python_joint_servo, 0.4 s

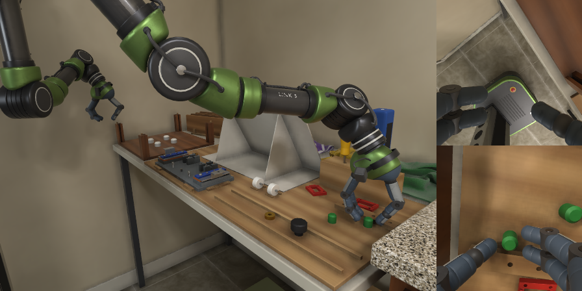R joints 21 30 51 -37 -60 -114, 613 -490 37, -1 0 -100, -27 96 0, 25, tips 0 -22 146, 12 21 147, -12 21 147. L joints 52 -8 121 43 -110 103, 327 422 159, 0 0 -100, 75 -66 0, 40, tips 0 29 129, 12 -28 131, -12 -28 131. Torso joints 739. Base. Camera 44 -775 366, 54 80 -28, 82 -57 -5
right.servo_j([0.372, 0.519, 0.889, -0.641, -1.045, -1.987])
right.gripper.move(0.025)
right.move_thumb(0.000, -0.022, 0.146)
right.move_index(0.012, 0.021, 0.147)
right.move_middle(-0.012, 0.021, 0.147)
left.servo_j([0.913, -0.144, 2.114, 0.748, -1.913, 1.793])
left.gripper.move(0.040)
left.move_thumb(0.000, 0.029, 0.129)
left.move_index(0.012, -0.028, 0.131)
left.move_middle(-0.012, -0.028, 0.131)
torso.move(0.739)
base.move(0.000, 0.000, 0.000)

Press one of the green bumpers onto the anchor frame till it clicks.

right.servo_j([0.372, 0.525, 0.860, -0.650, -1.026, -1.969])
right.gripper.move(0.023)
right.move_thumb(0.000, -0.019, 0.146)
right.move_index(0.012, 0.019, 0.147)
right.move_middle(-0.012, 0.018, 0.147)
left.move_middle(-0.012, -0.027, 0.131)
